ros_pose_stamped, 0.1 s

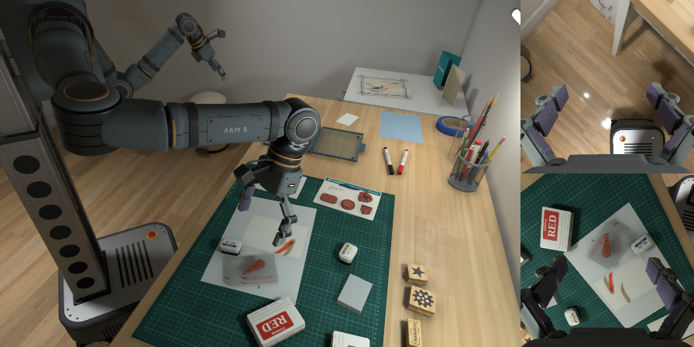R 337 -589 141, -34 -6 -94, -20 98 0, 106. L 548 217 130, 50 0 -87, 0 -100 0, 106. Camera 131 -1028 646, 34 72 -61, 91 -42 1
right_pose: {position: {x: 0.3371, y: -0.5894, z: 0.1410}, orientation: {x: 0.099, y: -0.980, z: 0.015, w: 0.174}}
right_gripper: {position: 0.1060}
left_pose: {position: {x: 0.5484, y: 0.2169, z: 0.1301}, orientation: {x: 0.966, y: 0.000, z: 0.260, w: 0.001}}
left_gripper: {position: 0.1060}

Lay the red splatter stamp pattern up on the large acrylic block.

finished: true
